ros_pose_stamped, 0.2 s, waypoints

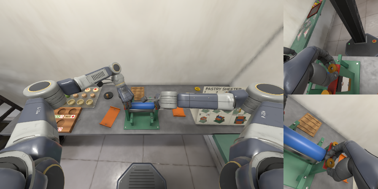R 468 -100 1017, 0 0 -100, 100 -6 0, 16, tips 9 33 123, 28 62 125, 6 67 123, -10 43 56, -22 42 51. L 474 104 1018, 0 -1 -100, 81 59 0, 16, tips 20 -32 124, 25 -65 125, 5 -61 125, -10 -43 56, -22 -42 51. Base. Head 0 48. Camera 114 0 1527, 67 0 -75, 0 -100 0
right_pose: {position: {x: 0.4676, y: -0.1003, z: 1.0172}, orientation: {x: -0.728, y: -0.685, z: -0.001, w: 0.002}}
right_gripper: {position: 0.0164}
right_thumb: {thumb_x: 0.0088, thumb_y: 0.0333, thumb_z: 0.1230}
right_index: {index_x: 0.0280, index_y: 0.0621, index_z: 0.1254}
right_middle: {middle_x: 0.0056, middle_y: 0.0674, middle_z: 0.1231}
right_ring: {ring_x: -0.0102, ring_y: 0.0430, ring_z: 0.0558}
right_little: {little_x: -0.0221, little_y: 0.0419, little_z: 0.0505}
left_pose: {position: {x: 0.4735, y: 0.1036, z: 1.0180}, orientation: {x: 0.451, y: 0.893, z: -0.002, w: 0.002}}
left_gripper: {position: 0.0164}
left_thumb: {thumb_x: 0.0201, thumb_y: -0.0318, thumb_z: 0.1239}
left_index: {index_x: 0.0245, index_y: -0.0650, index_z: 0.1253}
left_middle: {middle_x: 0.0049, middle_y: -0.0614, middle_z: 0.1248}
left_ring: {ring_x: -0.0100, ring_y: -0.0428, ring_z: 0.0556}
left_little: {little_x: -0.0220, little_y: -0.0419, little_z: 0.0509}
base: {forward: 0.0000, left: 0.0000, turn_left: 0.000}
head: {pan: 0.002, tilt: 0.839}

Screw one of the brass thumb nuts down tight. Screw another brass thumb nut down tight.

right_pose: {position: {x: 0.4699, y: -0.1023, z: 1.0186}, orientation: {x: -0.752, y: -0.659, z: 0.002, w: -0.001}}
right_gripper: {position: 0.0000}
right_thumb: {thumb_x: 0.0288, thumb_y: 0.0644, thumb_z: 0.1080}
right_index: {index_x: 0.0207, index_y: 0.0419, index_z: 0.1170}
right_middle: {middle_x: 0.0053, middle_y: 0.0581, middle_z: 0.1199}
right_ring: {ring_x: -0.0106, ring_y: 0.0425, ring_z: 0.0556}
right_little: {little_x: -0.0217, little_y: 0.0419, little_z: 0.0504}
left_pose: {position: {x: 0.4720, y: 0.1049, z: 1.0184}, orientation: {x: 0.480, y: 0.877, z: 0.000, w: 0.000}}
left_gripper: {position: 0.0012}
left_thumb: {thumb_x: 0.0091, thumb_y: -0.0628, thumb_z: 0.1089}
left_index: {index_x: 0.0213, index_y: -0.0475, index_z: 0.1193}
left_middle: {middle_x: 0.0055, middle_y: -0.0487, middle_z: 0.1187}
left_ring: {ring_x: -0.0101, ring_y: -0.0430, ring_z: 0.0553}
left_little: {little_x: -0.0214, little_y: -0.0414, little_z: 0.0513}
base: {forward: -0.0001, left: 0.0001, turn_left: 0.000}
